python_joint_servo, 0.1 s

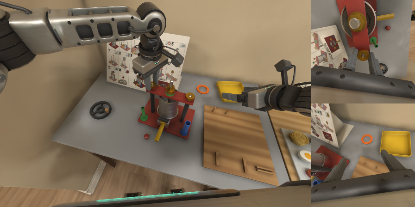R joints 65 98 -92 133 32 -29 54, 402 -331 176, 73 18 -66, 24 -97 0, 90. L joints 91 10 -93 85 -89 88 -63, 444 -14 200, 0 1 -100, -68 74 0, 29. Torso joints 465. Base. Head -4 54. Camera 113 -5 529, 59 -4 -81, -7 -100 0
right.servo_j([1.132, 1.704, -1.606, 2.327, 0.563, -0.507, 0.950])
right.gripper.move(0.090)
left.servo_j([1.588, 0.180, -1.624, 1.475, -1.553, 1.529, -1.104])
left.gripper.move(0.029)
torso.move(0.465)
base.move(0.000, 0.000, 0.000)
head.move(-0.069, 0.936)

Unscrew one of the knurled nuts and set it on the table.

right.servo_j([1.132, 1.705, -1.606, 2.326, 0.563, -0.506, 0.949])
left.servo_j([1.587, 0.184, -1.623, 1.484, -1.558, 1.521, -0.575])
left.gripper.move(0.000)
